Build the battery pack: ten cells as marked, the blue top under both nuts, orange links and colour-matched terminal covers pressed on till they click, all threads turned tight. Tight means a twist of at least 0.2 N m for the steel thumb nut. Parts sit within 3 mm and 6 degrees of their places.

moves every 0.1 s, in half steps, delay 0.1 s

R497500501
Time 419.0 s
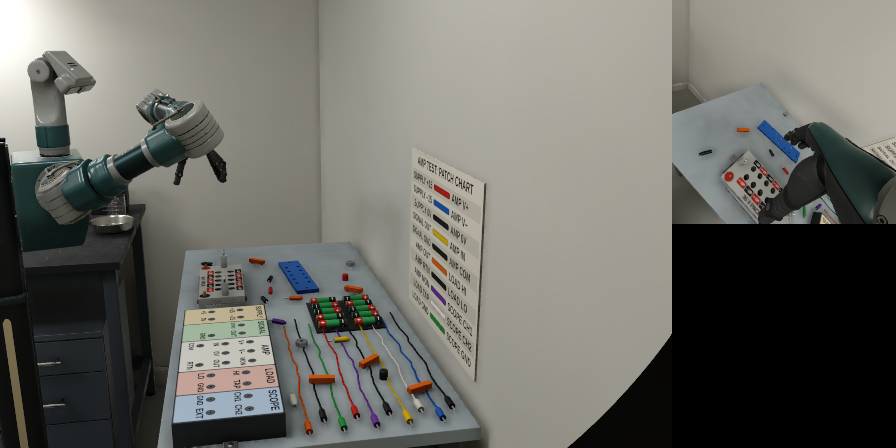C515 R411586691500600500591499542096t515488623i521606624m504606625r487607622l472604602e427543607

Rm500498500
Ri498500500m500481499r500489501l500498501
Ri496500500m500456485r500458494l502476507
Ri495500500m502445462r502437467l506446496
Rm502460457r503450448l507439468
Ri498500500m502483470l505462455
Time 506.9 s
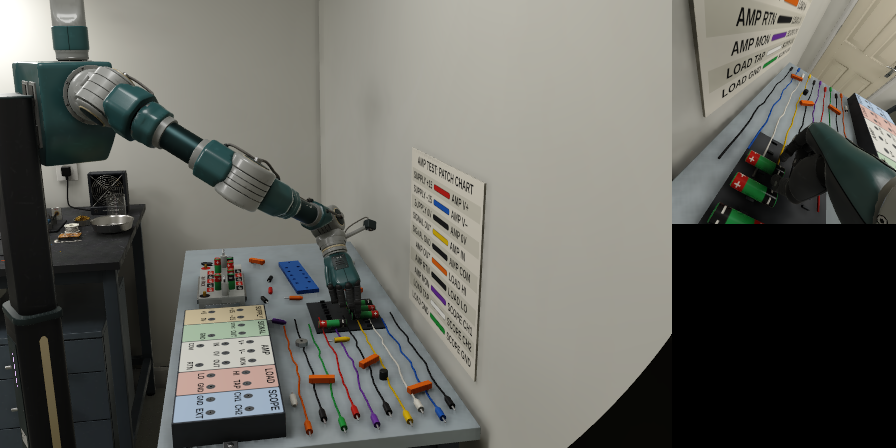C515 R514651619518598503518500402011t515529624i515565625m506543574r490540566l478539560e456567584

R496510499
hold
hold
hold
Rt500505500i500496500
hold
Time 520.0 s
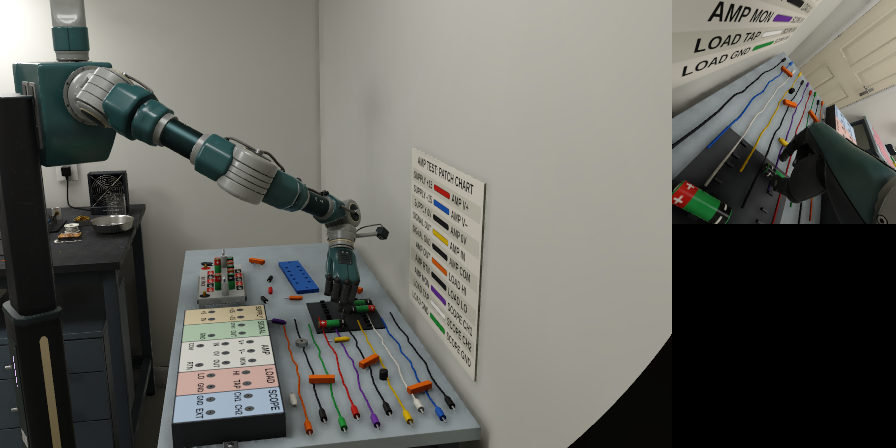C515 R507647609483599498518501402011t515529625i516565626m506543574r490540566l478539559e457563581

hold
hold
hold
R497502501501502498500
R497508503
R494514504
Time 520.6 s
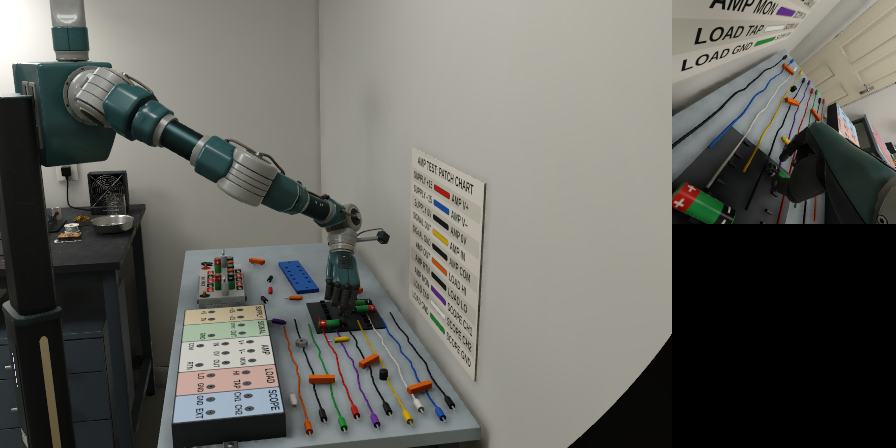C515 R507649609483599498518501402011t515529625i516565626m506543574r490540566l478539559e457564582

R495516502
R497514501498500499500
R498510499
hold
R496500499
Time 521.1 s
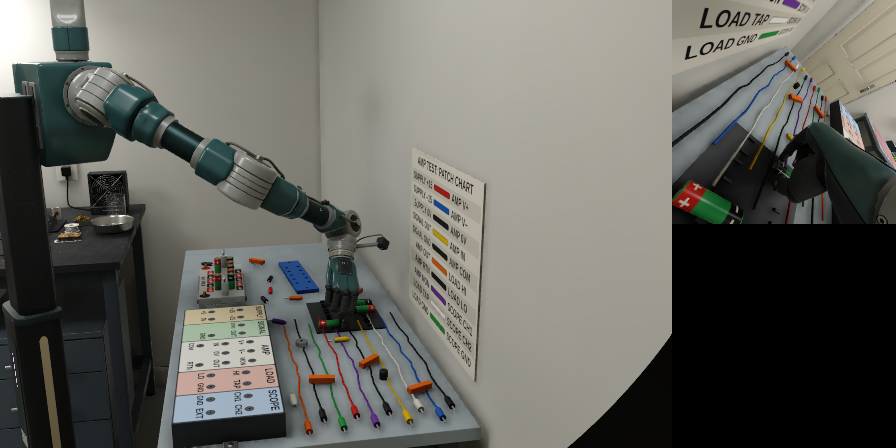C515 R507653609484599497517500401011t515529625i516565626m506543574r490540566l478539559e456567585

hold
hold
Rt500504500i499497500
Rt500506500i500495500
Rt500506500i500495500
Rt500501500i501494500
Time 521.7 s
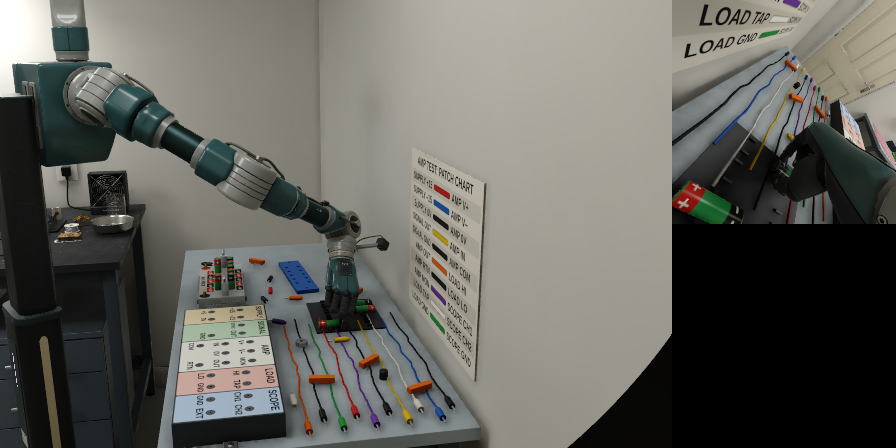C515 R507654609484599497517500401007t515531625i515563626m506543574r490540566l478539559e456567585

Rt500503499i500497499
Rm500500499r500501499l501500499
Rm500500498
Rr500500498
R496498499501502503500
R496492499500502504500
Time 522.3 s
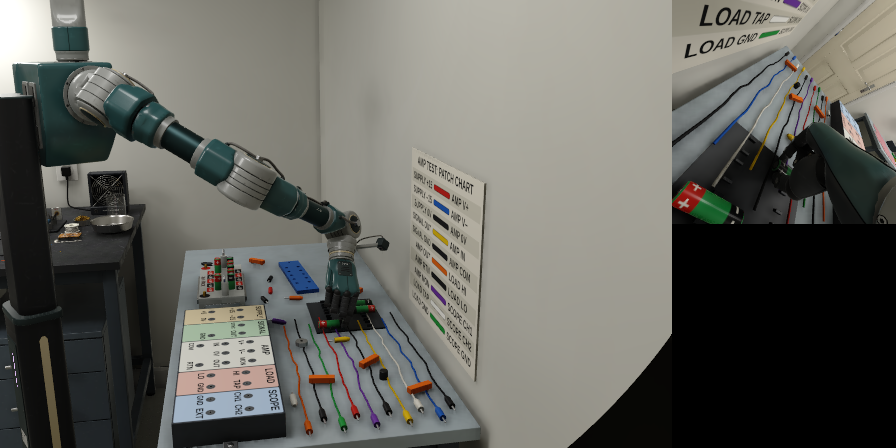C515 R507654609484599497517500401006t515532625i515562626m506544573r490541564l479539558e456567585

R496486500500500506500
R494478500499500508500
R490472498497500512500
R488468497497500514500e509484506
R486470499496500516500
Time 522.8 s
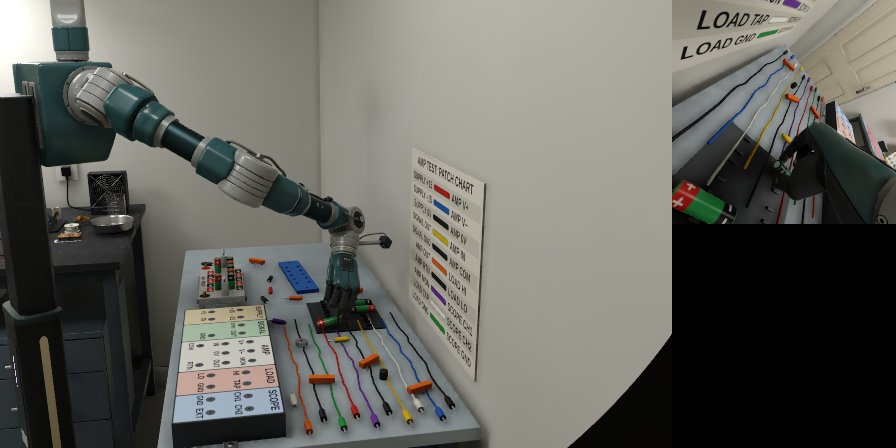C515 R506650609477597497517501401006t515532625i515562626m506543572r490540564l479539558e457565585

R484474498497500514500
R483480500497500514500
R484484498498500510500
R487490499499500508500
R492494499
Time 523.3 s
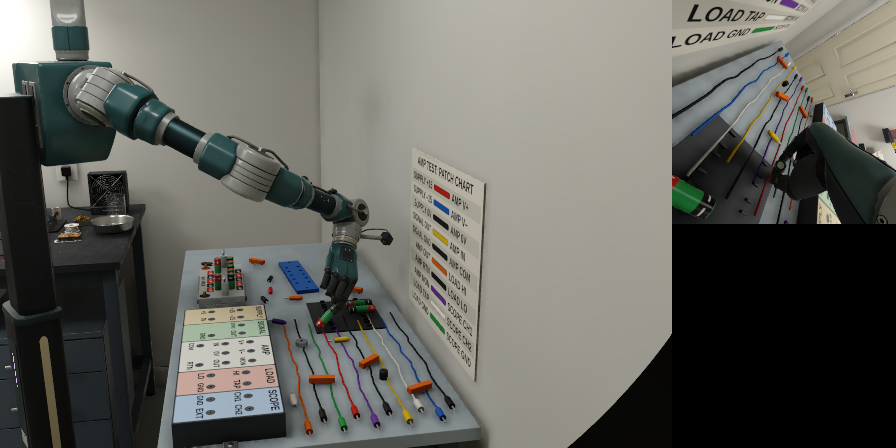C515 R502644608465594495516501401006t515532625i515562626m506543572r490540564l479539558e458563585

hold
hold
hold
Rt501507498i501494498m500500499l500501499
R496494500500498500500t502512497i502489497m500500497r500501498l500500498
R492478503501494498500t502515495i502486495r500500497l500500497
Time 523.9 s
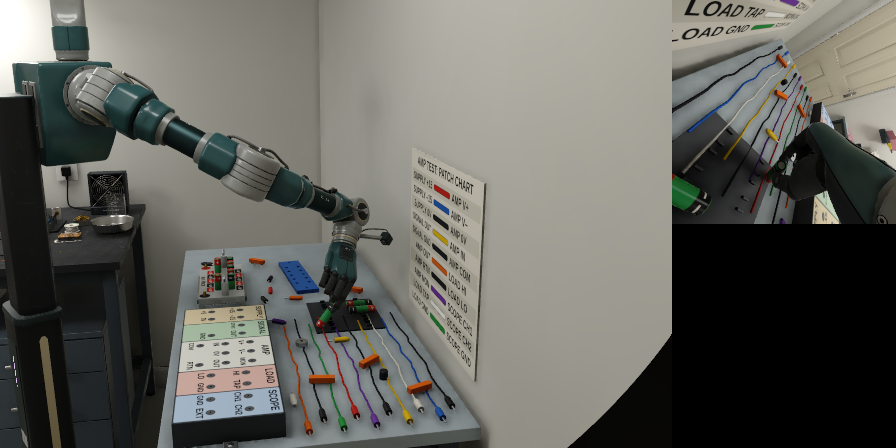C515 R501643608463593494517501401005t515533625i515562625m506544572r490540563l479540558e458563585

R486460507503490497500m500500497l500500498
R473458519508480497500t501515495i502486495m500500497r499500497l501501498
R457466532510470497500m500500497l501501498
R450476540510464497500m500500497r500501497l500501498
R449482542512462498500
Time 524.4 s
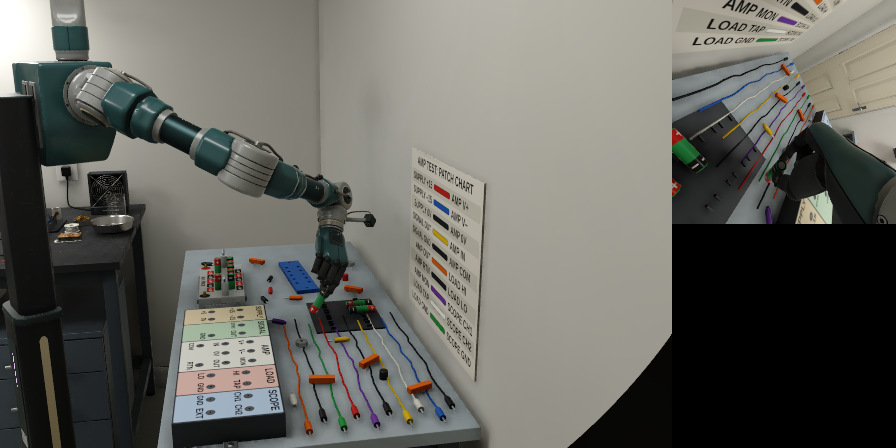C515 R495635613467594493534505406004t515533624i515561625m506544567r490540559l479540554e458559577

R451486543512462496500m500500497r500501498l500500498
R449488542512464496500e498488482
R449490542512464496500
R452488541512464496500m500501499r500501499l500501499
R450488540512464498500
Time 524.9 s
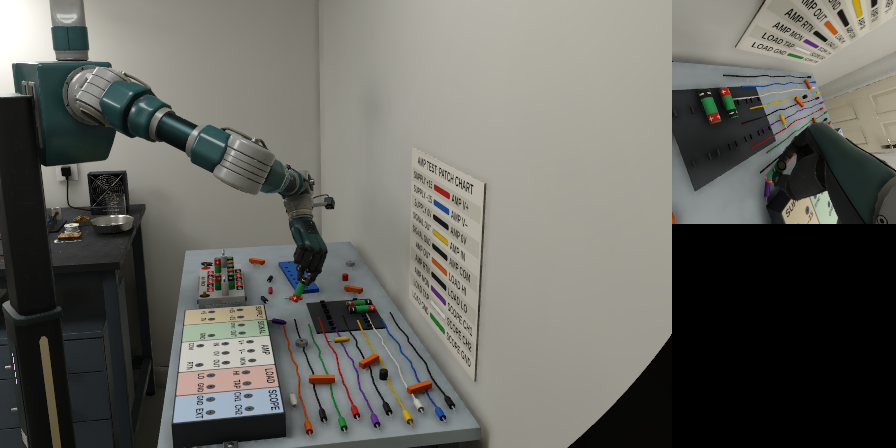C515 R483632625473596493564512424004t515533624i515561625m506544564r490541557l479540552e457556572

R450488540512464498500
R449490542514462497500
R450490540514462497500
R450488540512464496500
R452488541512464496500
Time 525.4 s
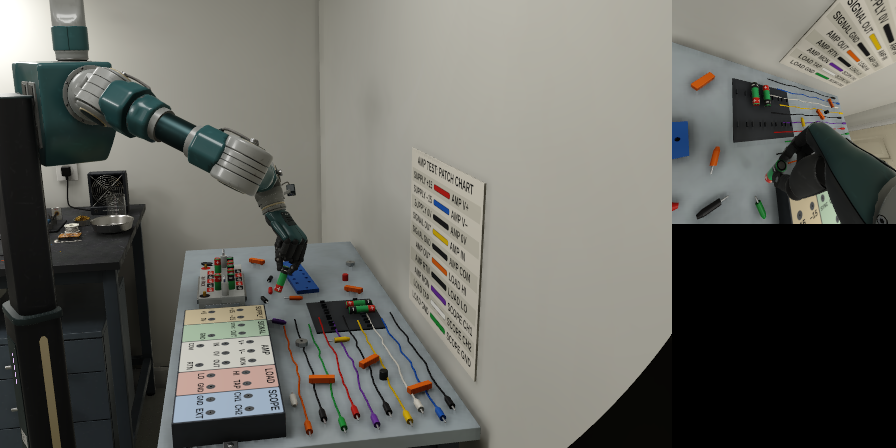C515 R471630636478598495586517451005t515533624i515561625m506545563r490542556l478541551e456556570

R451490543512464496500e502498501
R450490540512462498500e502498505
R450488540512462496500e501500503
R450488540512464496500
R452488541514464497500
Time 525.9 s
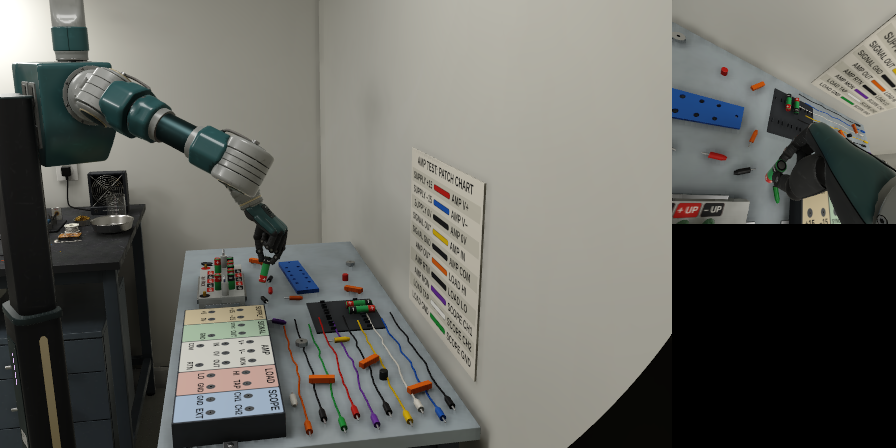C515 R459627647483599499597517484005t515533624i515561625m506545563r490542556l478541551e457557571

R452488541514464497500
R452490539512464496500
R450490540512462496500
R450490540512462496500
R450488540512464496500e503502510
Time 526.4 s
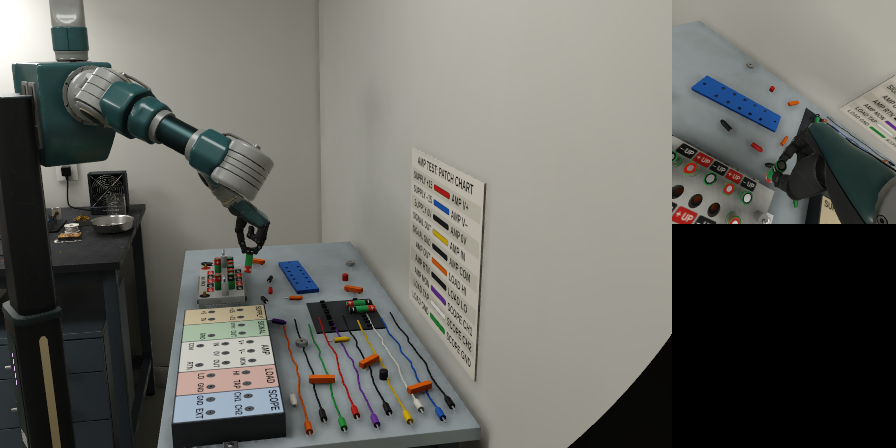C515 R447625658486599504597513520005t515533624i515561625m506545563r490542556l478541551e456559573

R452490541512464496500e504500512
R452488541512464496500
R452488541512464498500
R452490539512462498500
R452492539512462496500
